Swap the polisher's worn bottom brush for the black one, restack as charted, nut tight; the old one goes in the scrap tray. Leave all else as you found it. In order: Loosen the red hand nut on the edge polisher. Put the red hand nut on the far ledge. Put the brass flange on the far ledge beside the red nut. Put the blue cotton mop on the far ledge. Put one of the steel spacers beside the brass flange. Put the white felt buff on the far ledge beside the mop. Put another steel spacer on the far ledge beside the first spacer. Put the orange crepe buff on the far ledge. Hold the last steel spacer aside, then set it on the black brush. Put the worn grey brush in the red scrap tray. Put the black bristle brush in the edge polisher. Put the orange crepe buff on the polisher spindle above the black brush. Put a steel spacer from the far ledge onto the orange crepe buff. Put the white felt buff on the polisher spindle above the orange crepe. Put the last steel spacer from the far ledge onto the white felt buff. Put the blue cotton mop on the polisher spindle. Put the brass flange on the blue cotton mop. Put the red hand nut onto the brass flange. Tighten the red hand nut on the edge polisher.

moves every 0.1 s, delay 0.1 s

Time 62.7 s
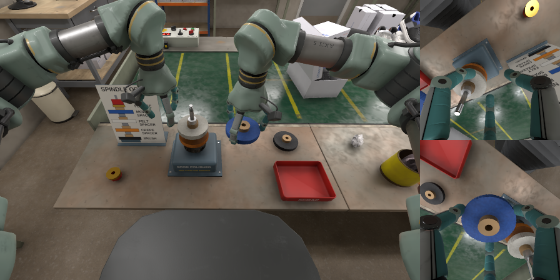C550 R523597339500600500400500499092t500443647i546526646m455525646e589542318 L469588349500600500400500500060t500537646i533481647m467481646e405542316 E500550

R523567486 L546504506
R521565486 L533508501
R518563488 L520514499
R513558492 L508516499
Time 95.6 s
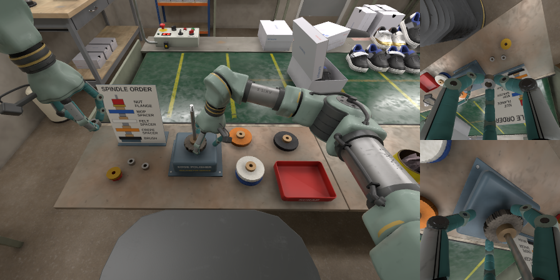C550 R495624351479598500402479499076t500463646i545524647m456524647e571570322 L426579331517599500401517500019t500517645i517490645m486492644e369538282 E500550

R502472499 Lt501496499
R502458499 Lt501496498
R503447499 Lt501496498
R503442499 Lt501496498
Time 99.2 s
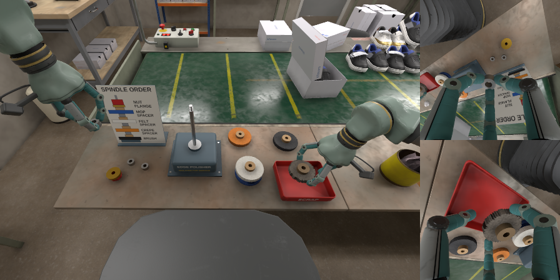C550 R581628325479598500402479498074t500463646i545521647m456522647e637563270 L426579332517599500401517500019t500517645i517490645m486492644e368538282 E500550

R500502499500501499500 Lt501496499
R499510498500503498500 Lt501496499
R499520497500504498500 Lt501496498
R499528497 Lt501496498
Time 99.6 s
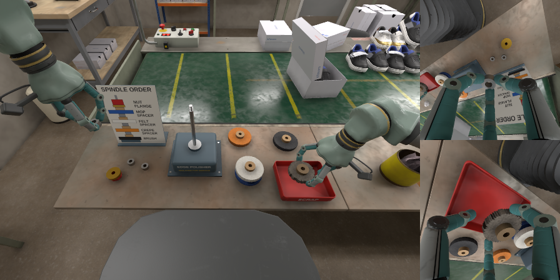C550 R581630325480598500402480500074t500463646i545521647m456522647e636564270 L426579332517599500401517500019t500517645i517490645m486492644e368538282 E500550

R500528498500501497500 Lt501496498
R499524499500500493500 Lt501496498
R499517500500500489500 Lt501496498
R498513499500500488500 Lt501496498
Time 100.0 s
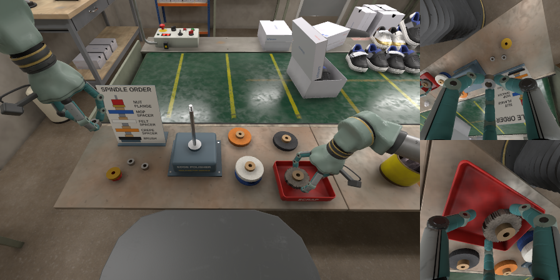C550 R581640325486599500401486501074t500463646i545521647m456522647e635568271 L426579332517599500401517500019t500517645i517490645m486492644e368538282 E500550

R498508499500500489500 Lt501496498
R498505499500500491500 Lt501496499
R499502499500500494500 Lt501496499
Lt501496499
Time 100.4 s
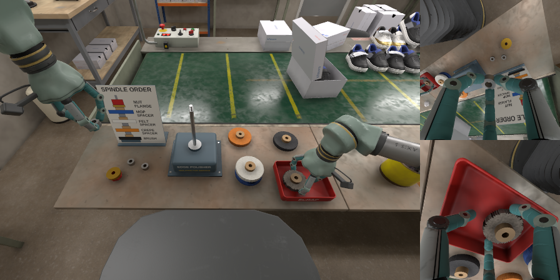C550 R581643325498600500400498501074t500463646i545521647m456522647e632570276 L426579332517599500401517500019t500517645i517490645m486492644e368538282 E500550

Lt501496498
Lt501496498
R500499499 Lt501496498
Lt501496498
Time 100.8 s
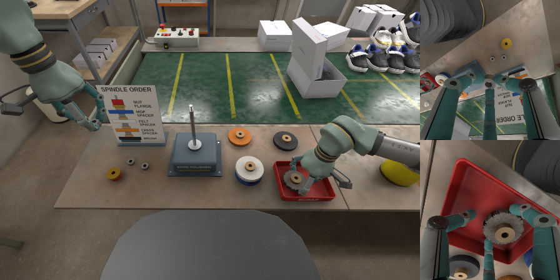C550 R581643325500600500400500501074t500463646i545521647m456522647e632570277 L426579332517599500401517500019t500517645i517490645m486492644e368538282 E500550

Lt501496498
Lt501496498
R499500499 Lt501496498
Lt501496499
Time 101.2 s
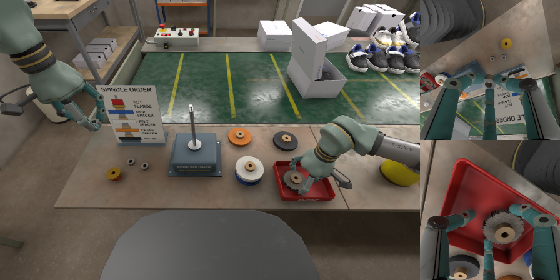C550 R581644325500600500400500501074t500463646i545521647m456522647e632570277 L426579332517599500401517500019t500517645i517490645m486492644e368538282 E500550

Lt501496499
Lt501496499
Lt501496498i477507487
Lt501496498
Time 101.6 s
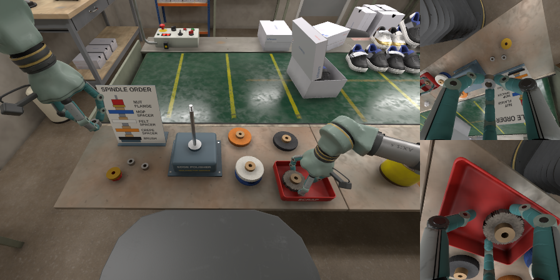C550 R581644325500600500400500501074t500463646i545521647m456522647e632570277 L426579332517599500401517500019t500517645i517490645m486492644e368538282 E500550

Lt501496498
Rt500495500i492499499m507500499 Lt501496498
Rt500486501i499503500m500504500 Lt501496498i477508487
Rt500481501i504506500m495507500 Lt501496499
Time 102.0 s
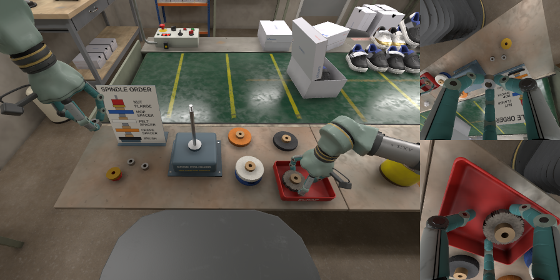C550 R581644325500600500400500501076t500461646i545522647m456522647e631570277 L426579332517599500401517500019t500517645i517490645m486492644e368538282 E500550

Ri505507500m495507500 Lt501496499
Rt500492500i504506500m495505500 Lt501496499
Ri502503500m498502500 Lt501496498
Ri500501500m499500500 Lt501496498
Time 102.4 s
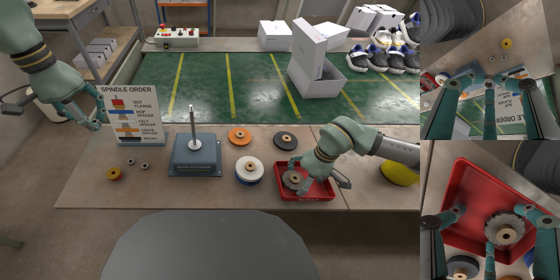C550 R581644325500600500400500501097t500444647i549529647m451529647e631570277 L426579332517599500401517500019t500517645i517490645m486492644e368538282 E500550

Lt501496498
Lt501496498
R500497499t500496500i504502500m496502500e499497503 Lt501496498
R500490499t500488500i510505500m489506500e500493503 Lt501496498
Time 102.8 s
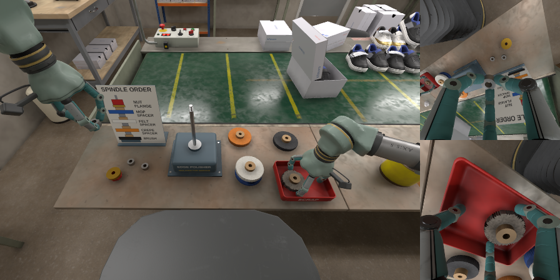C550 R581644325500600500400500501098t500443647i549529647m451529647e631570277 L426579332517599500401517500019t500517645i517490645m486492644e368538282 E500550

R500480499i510505500m487507499 Lt501496498
R500463499i509504500m488506499 Lt501496499
R500450502 Lt501496499
R502448513i503501499m496502499 Lt501496499
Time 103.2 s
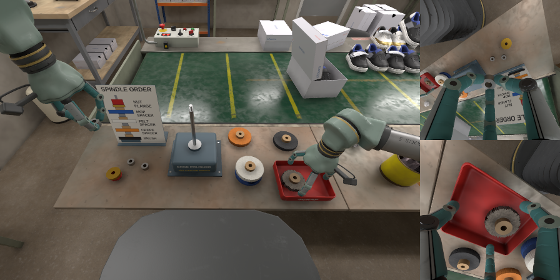C550 R581636325500600500400500501122t500432647i559534647m439535647e632567278 L426579332517599500401517500019t500517645i517490645m486492644e368538282 E500550

R504458527i500500499m502499500 Lt501496498
R506476547500499500500 Lt501496498
R508491562 Lt501496498
R510501572m502499500 Lt501496498
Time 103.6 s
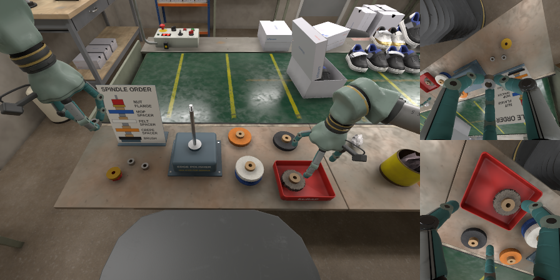C550 R583623336500600500400500501123t500431647i560534646m439535646e631560282 L426579332517599500401517500019t500517645i517490645m486492644e368538283 E500550

R511505574 Lt501496498
R510508569501499499500 Lt501496498
R509513560 Lt501496498
R507521544 Lt501496498
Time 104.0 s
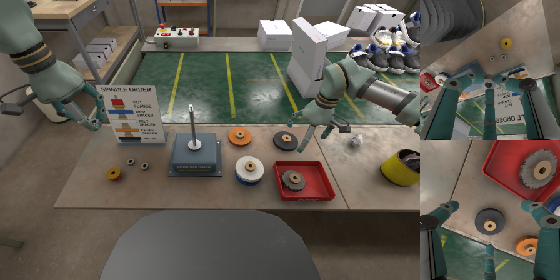C550 R586625361500600499400500500122t500431647i560534646m440534646e619561296 L426579331517599500401517500019t500517645i517490645m486492644e368538282 E500550

R505527529 Lt501496499
R503527514 Lt501496499
R502521505 Lt501496499
R501511501 Lt501496498
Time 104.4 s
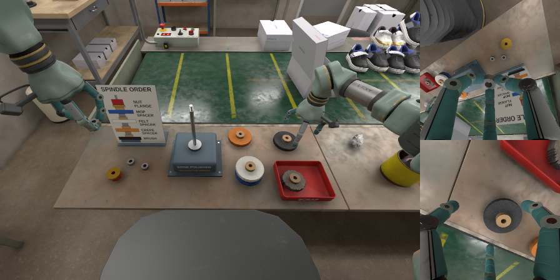C550 R588634371500600499400500500122t500431647i560534646m440534646e610565304 L426579331517599500401517500019t500517645i517490645m486492644e368538282 E500550

Lt501496498
R500500499 Lt501496498
Lt501496498
Lt501496498
R500500498 Lt501496498
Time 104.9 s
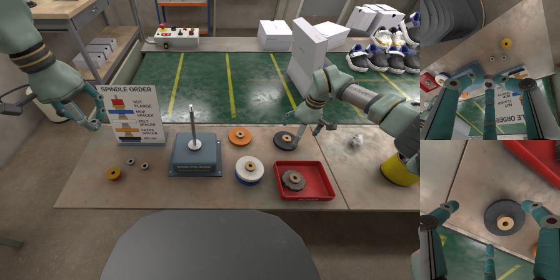C550 R588636372500600500400500500122t500431647i560534646m440534646e609566305 L426579331517599500401517500019t500517645i517490645m486492644e368538282 E500550

R502503497 Lt501496498
R503508496 Lt501496499
R503515497500500501500 Lt501496499
R501519498 Lt501496499
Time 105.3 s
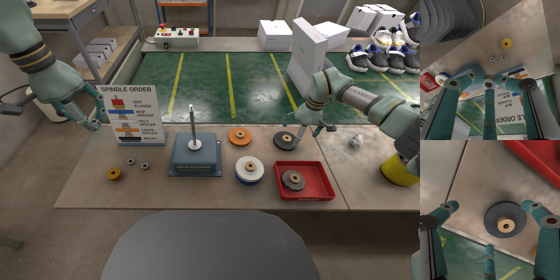C550 R588638371500600500400500500122t500431647i560534646m440534646e609567304 L426579331517599500401517500019t500517645i517490645m486492644e368538282 E500550

R500518498 Lt501496498
R499513499 Lt501496498
R500507499 Lt501496498
R500502499 Lt501496498
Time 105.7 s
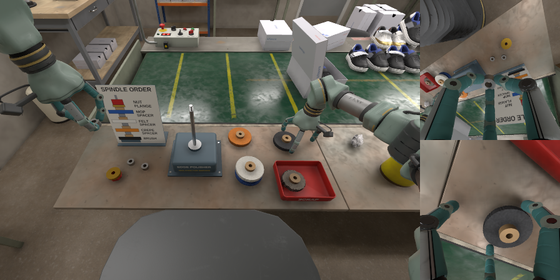C550 R589644371500600500400500500122t500431647i560534646m440534646e608571304 L426579331517599500401517500019t500517645i517490645m486492644e368538282 E500550

Lt501496498
Lt501496498
Lt501496498
Rt500504500i495498500m504498500 Lt501496498
Rt500511500i489494500m511494500 Lt501496499
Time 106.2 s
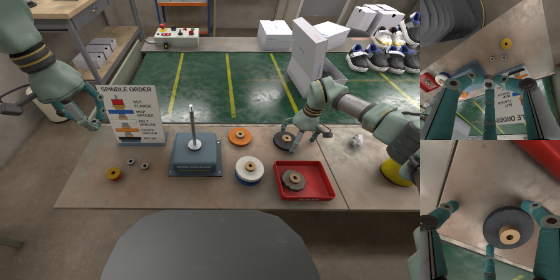C550 R589645371500600500400500500121t500431647i560534646m441534646e608571304 L426579331517599500401517500019t500517645i517490645m486492644e368538282 E500550

Rt500511500i489494500m511494500 Lt501496499
Rt500509500i490494500m510494500 Lt501496499
Rt500505500i500501500m500501500 Lt501496498
Rt500504500 Lt501496498
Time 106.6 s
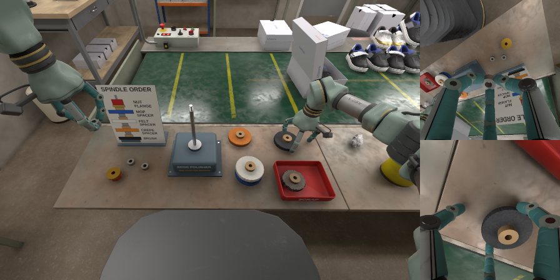C550 R589645371500600500400500500103t500443647i554529646m447529646e608571304 L426579331517599500401517500019t500517645i517490645m486492644e368538282 E500550

Rt500494500i495499501m505499501 Lt501496498
Rt500497501i489495501m511495501 Lt501496498
Rt500501500i484492500m515492500 Lt501496498
Rt500505500m515493500 Lt501496498
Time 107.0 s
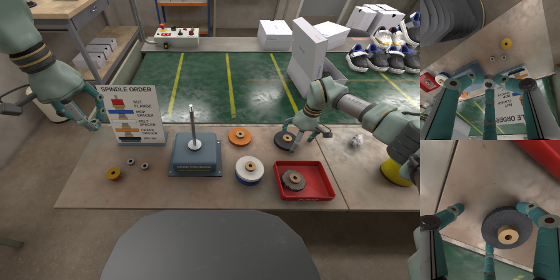C550 R589645371500600500400500500104t500441647i553528646m447529647e608571304 L426579331517599500401517500019t500517645i517490645m486492644e368538282 E500550

R500497499i485494500m515494500 Lt501496498
R500491499 Lt501496498
R499481498 Lt501496499
R497463497 Lt501496499
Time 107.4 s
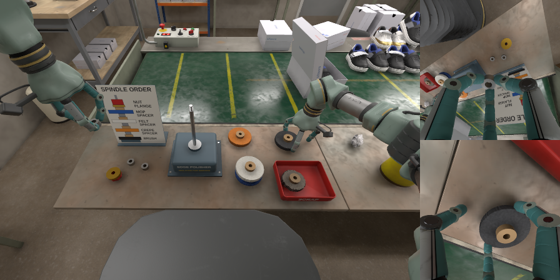C550 R588643371500600500400500500098t500446647i553525646m447525647e608571304 L426579331517599500401517500019t500517644i517490645m486492644e368538282 E500550

R492448495 Lt501496499
R480440491 Lt501496498
R467441485 Lt501496498
R455446480 Lt501496498
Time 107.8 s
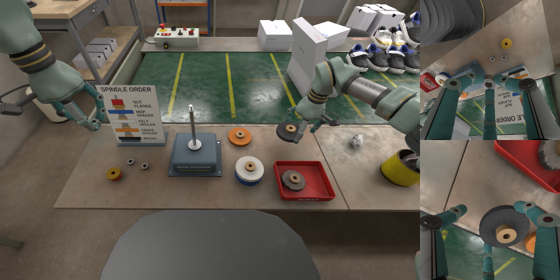C550 R584626369500600500400500500098t500446647i553524646m447525647e611563304 L426579331517599500401517500019t500517645i517490645m486492644e368538282 E500550

R449450477 Lt501496498i477509487
R445453476 Lt501496498
R444454476 Lt501496498
R444454476 Lt501496498
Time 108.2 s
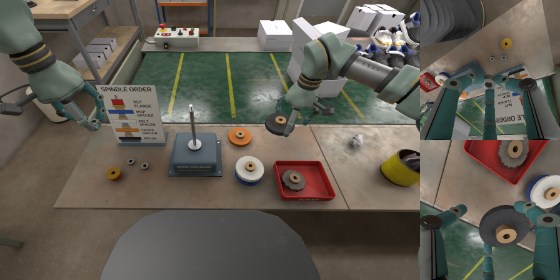C550 R566609362500600500400500500098t500446647i553524646m447525647e610554305 L426579331517599500401517500019t500517645i517490645m486492644e368538282 E500550

R445454476 Lt501496498
R445454476 Lt501496499
R445454476 Lt501496499
R445454476 Lt501496498
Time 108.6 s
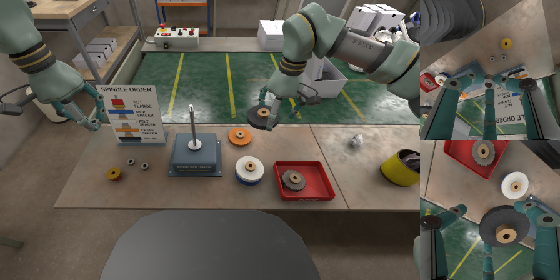C550 R547593354500600500400500500098t500446647i553524646m447525647e603546310 L426579331517599500401517500019t500517645i517490645m486492644e368538282 E500550

R445455477 Lt501496498
R442458481 Lt501496498
R438464487 Lt501496498
R434473497 Lt501496498
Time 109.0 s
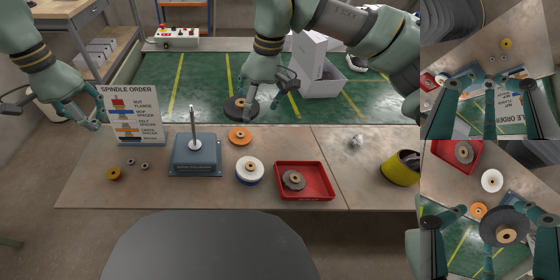C550 R526578347500600500400500500098t500446647i553524646m447525647e591536316 L426579331517599500401517500019t500517645i517490645m486492644e368538282 E500550

R433483506 Lt501496498
R438491511 Lt501496499
R447496512 Lt501496499
R462501509 Lt501496499
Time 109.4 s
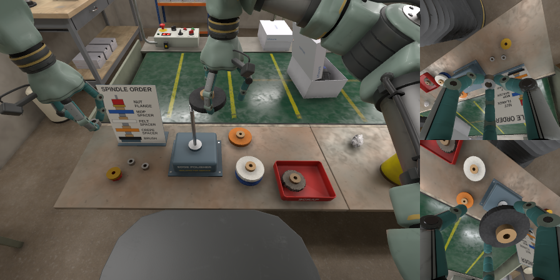C550 R503573349500600499400500500098t500446647i553524646m447525647e569530322 L426579331517599500401517500019t500517645i517490645m486492644e369538282 E500550

R476507505 Lt501496498
R488512502 Lt501496498
R496512500 Lt501496498
R499508499 Lt501496498
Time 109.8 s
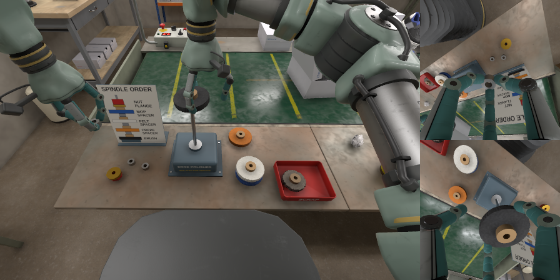C550 R495576351500600500400500500098t500446647i553524646m447525647e558531323 L426579331517599500401517500019t500517645i517490645m486492644e369538282 E500550

Lt501496498
Lt501496498
Lt501496498
Lt501496498
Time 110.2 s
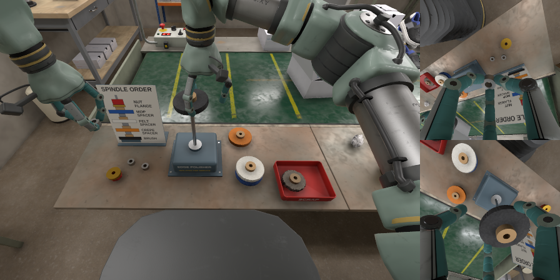C550 R494577351500600500400500500098t500446647i553524646m447525647e558533323 L426579331517599500401517500019t500517645i517490645m486492644e369538282 E500550

Lt501496499
Lt501496499
R503498499 Lt501496499
Lt501496498
Lt501496498
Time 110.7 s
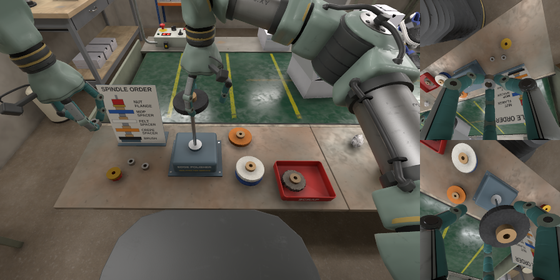C550 R494577351500600500400500500098t500446647i553524646m447525647e558533323 L426579331517599500401517500019t500517645i517490645m486492644e369538282 E500550

Lt501496498
Lt501496498
Lt501496498
Lt501496498
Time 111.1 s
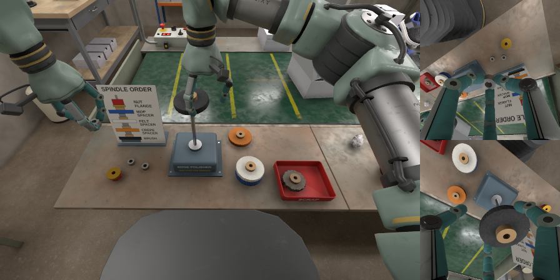C550 R495577351500600500400500500098t500446647i553524646m447525647e558533323 L426579331517599500401517500019t500517645i517490645m486492644e369538282 E500550

Lt501496498
Lt501496499
Lt501496499
R502499498500500501500 Lt501496498
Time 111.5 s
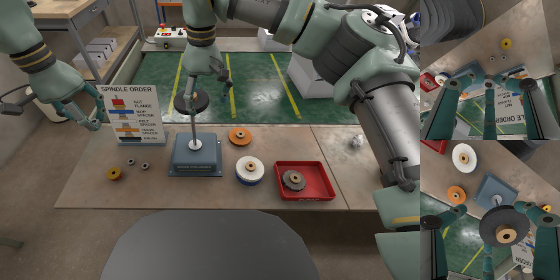C550 R495577351500600500400500500098t500446647i553524646m447525647e558533323 L426579331517599500401517500019t500517645i517490645m486492644e369538282 E500550

R502500498500500503500 Lt501496498
R502502498500500505500 Lt501496498
R502502498500500506500 Lt501496498
R502503498500500506500 Lt501496498
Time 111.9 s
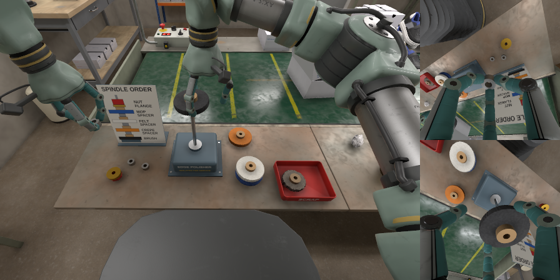C550 R495578351496600500400496500098t500446647i553524646m447525647e560534324 L426579331517599500401517500019t500517645i517490645m486492644e369538282 E500550

R502504498 Lt501496498
R501505498 Lt501496499
R501505498 Lt501496499
R501504498 Lt501496499
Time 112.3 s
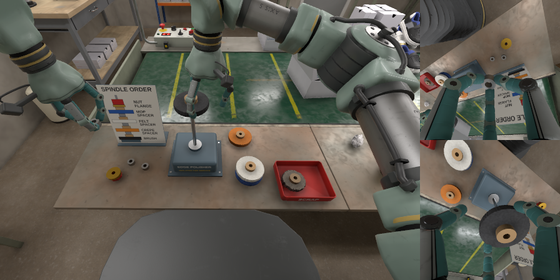C550 R495580351492600500400492500098t500446647i553524646m447525647e562537324 L426579331517599500401517500019t500517645i517490645m486492644e369538282 E500550

R501502499 Lt501496498
Lt501496498
Lt501496498
Lt501496498
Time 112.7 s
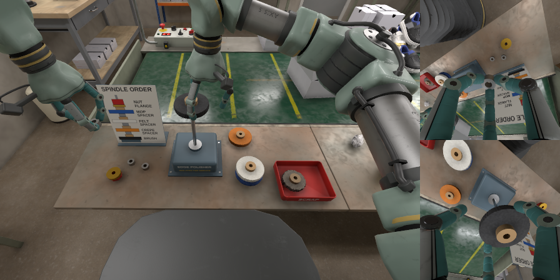C550 R495581351492600500400492500098t500446647i553524646m447525647e563539324 L426579331517599500401517500019t500517645i517490645m486492644e369538282 E500550

Lt501496498
Lt501496498
Lt501496498
Lt501496499
R501501498 Lt501496499
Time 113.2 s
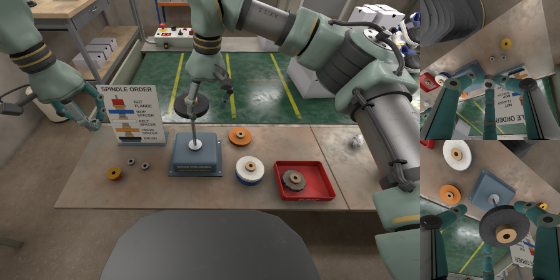C550 R495581351492600500400492500098t500446647i553524646m447525647e562539324 L426579331517599500401517500019t500517644i517490645m486492644e369538282 E500550

R501506498 Lt501496499
R501509498 Lt501496498
R501508499 Lt501496498
R501506499 Lt501496498
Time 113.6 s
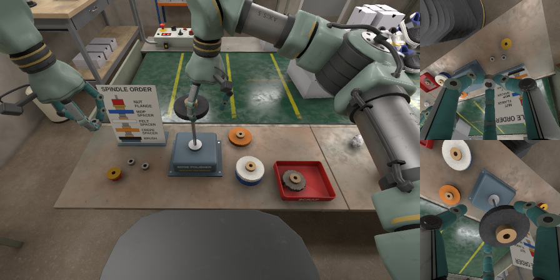C550 R494583351492600500400492499098t500446647i553524646m447525647e563540324 L426579331517599500401517500019t500517645i517490645m486492644e369538282 E500550

R501504499 Lt501496498
R501502498 Lt501496498
Lt501496498
Lt501496498
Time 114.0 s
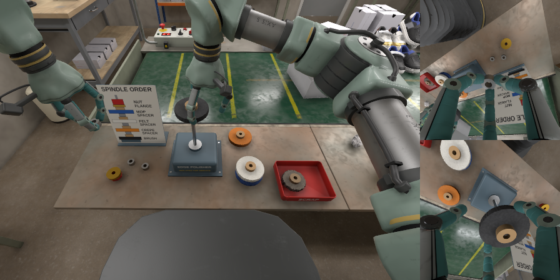C550 R494585351492600500400492500098t500446647i553524646m447525647e563541324 L426579331517599500401517500019t500517645i517490645m486492644e369538282 E500550

R501499499 Lt501496498
Lt501496499
Lt501496499
Lt501496498
Lt501496498
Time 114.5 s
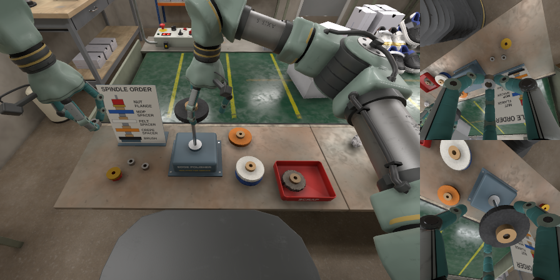C550 R494585351492600500400492500098t500446647i553524646m447525647e563542324 L426579331517599500401517500019t500517645i517490645m486492644e369538282 E500550

Lt501496498
Lt501496498
R501501498500500501500 Lt501496498
R502508498500500502500 Lt501496498
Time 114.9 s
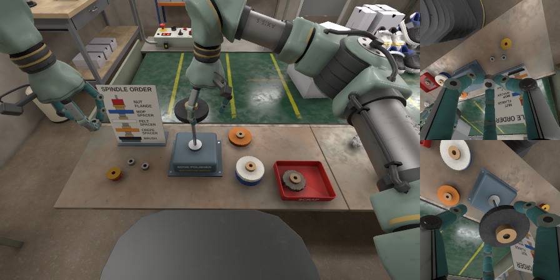C550 R494585351492600500400492500098t500446647i553524646m447525647e563542324 L426579331517599500401517500019t500517645i517490645m486492644e369538282 E500550

R502517499500500504500 Lt501496499
R502524499500500507500 Lt501496499
R502528499500500509500 Lt501496499
R503529498500500511500 Lt501496498
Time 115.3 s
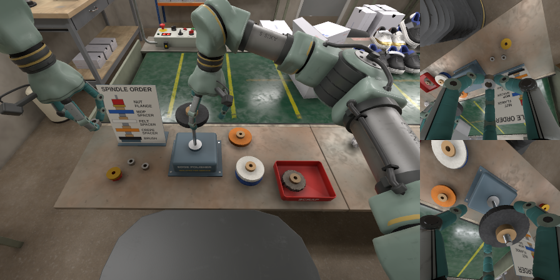C550 R494592351486599500401486500098t500446647i553524646m447525647e565547325 L426579331517599500401517500019t500517645i517490645m486492644e369538282 E500550

R502532498500500510500 Lt501496498
R502535498500500507500 Lt501496498
R501540499500500504500 Lt501496498
R501544499 Lt501496498
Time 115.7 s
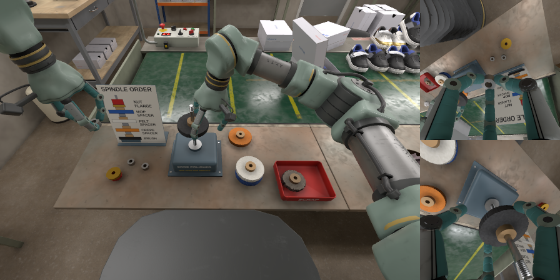C550 R494604351476597499403476500098t500446647i552524646m447525647e571560323 L426579331517599500401517500019t500517645i517490645m486492644e369538282 E500550

R501546499 Lt501496498
R501542498 Lt501496498
R501534498 Lt501496499
R501523498 Lt501496499
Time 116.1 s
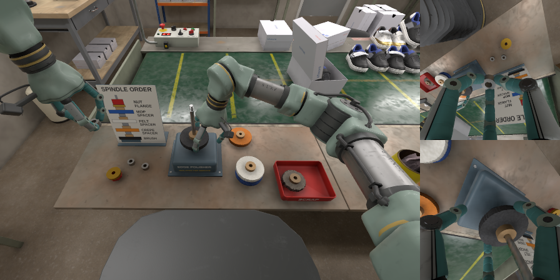C550 R494620351475597499403475500098t500446647i552524646m447525647e572571321 L426579331517599500401517500019t500517644i517490645m486492644e369538282 E500550

R501514499 Lt501496498
Lt501496498
Lt501496498
Lt501496498
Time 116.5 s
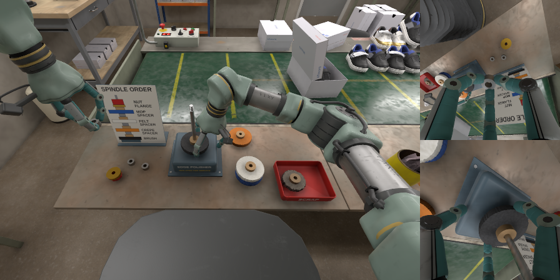C550 R494625351475597499403475500098t500446647i552524646m447525647e572575320 L426579331517599500401517500019t500517645i517490645m486492644e369538282 E500550

Lt501496498
Lt501496498
Ri486496500m514496500 Lt501496499
Rt500498500i489497500m512497500 Lt501496499
Rt500492500i498502501m503502501 Lt501496499
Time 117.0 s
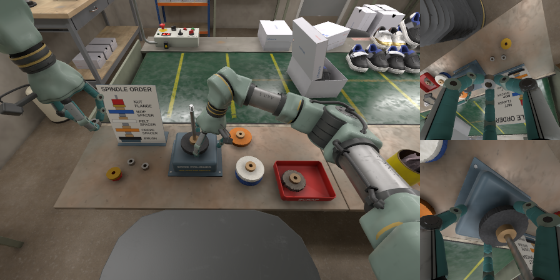C550 R494625351476597499403476500098t500446647i552524646m447524647e572575320 L426579331517599500401517500019t500517645i517490645m486492644e369538282 E500550

Rt500486500i507508501m494507501 Lt501496498
Rt500487500i509509500m492509500 Lt501496498
Ri508510499m492509499 Lt501496498
Ri504505499m497506499 Lt501496498
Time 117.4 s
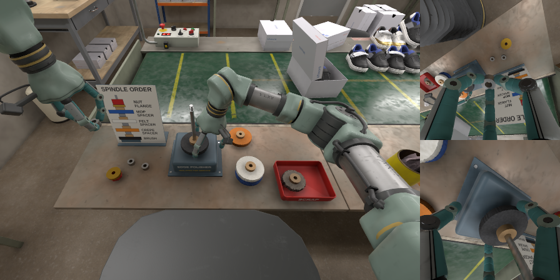C550 R494625351475597499403475500115t500433647i558530647m442530647e572575320 L426579331517599500401517500019t500517645i517490645m486492644e369538282 E500550

Ri501503500m499503500 Lt501496498
R501499499m501501500 Lt501496498
Ri499500500 Lt501496498
Rt500501500 Lt501496498
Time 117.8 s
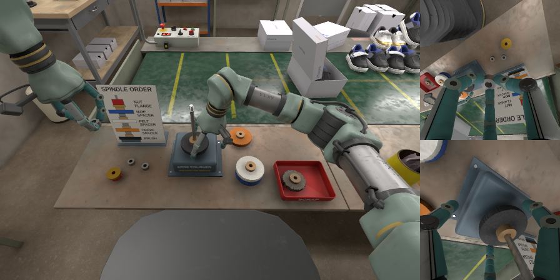C550 R494625351475597499403475500125t500430647i561535647m439535647e572575320 L426579331517599500401517500019t500517645i517490645m486492644e369538282 E500550

R505497499t500503500i497498501m503498501 L505498500t501496499
R511494499t500509501i491495502m509494502 L512497503t501496499
R524487498t500503500i495497501m505497501 L525495509t501496499
R538480498t500497499i502501499m498501499 L540493515t501496498
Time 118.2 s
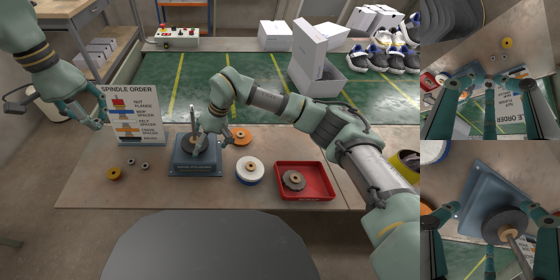C550 R496624351475597499403475500113t500436647i556532648m444532648e573575320 L428579332517599500401517500019t500517645i517490645m486492644e370538283 E500550

R550477493500500499500 L554491521t501496498
R554478485500500497500 L563490524t501496498
R551486487500500494500t500499500 L566490524t501496498
R545493497500500493500 L567490523t501496498
